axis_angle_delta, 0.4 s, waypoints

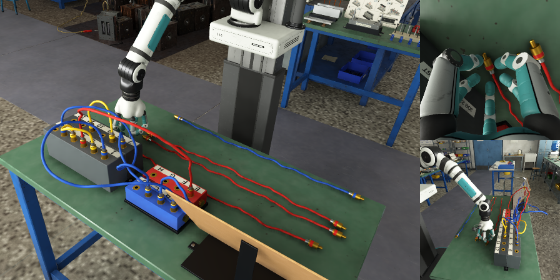R 680 -88 55, 1 -13 -99, -2 99 -13, 39, tips 0 -31 146, 24 -8 146, 15 21 145, -15 21 145, -25 -8 145. Base. Camera 1442 744 798, -70 -44 -57, -57 82 6

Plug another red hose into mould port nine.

position: 0.0 0.0 0.0; gripper: 4.0; thumb: 0.0 0.2 0.1; index: 0.3 -0.2 0.1; middle: 0.2 0.3 0.1; ring: -0.1 0.3 0.1; little: -0.3 -0.2 0.1
